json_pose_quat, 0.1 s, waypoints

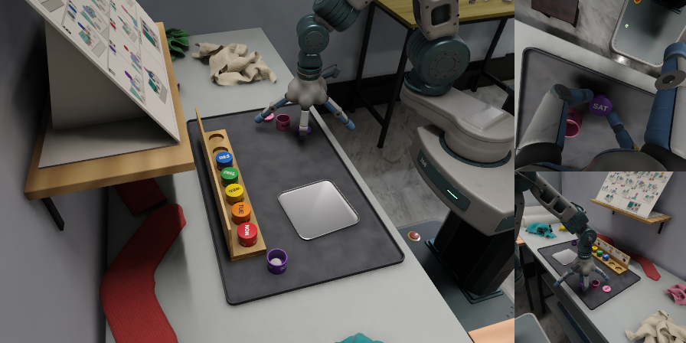R 393 -243 24, 0 0 -100, 42 91 0, 40, tips 0 -29 158, 124 0 138, 0 30 157, -124 0 138. Base. Camera 746 526 650, -20 -70 -69, -96 28 -1
{"arm": {"position": [0.393, -0.243, 0.024], "rotation": [0.000, 0.216, 0.976, -0.001], "gripper": 0.040, "thumb": [0.000, -0.029, 0.158], "index": [0.124, 0.000, 0.138], "middle": [0.000, 0.030, 0.157], "ring": [-0.124, 0.000, 0.138]}, "base": [0.000, 0.000, 0.000]}

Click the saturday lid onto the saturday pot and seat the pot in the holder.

{"arm": {"position": [0.393, -0.243, 0.023], "gripper": 0.021, "thumb": [0.000, -0.023, 0.158], "index": [0.123, 0.000, 0.139], "middle": [0.000, 0.024, 0.157], "ring": [-0.123, 0.000, 0.138]}}
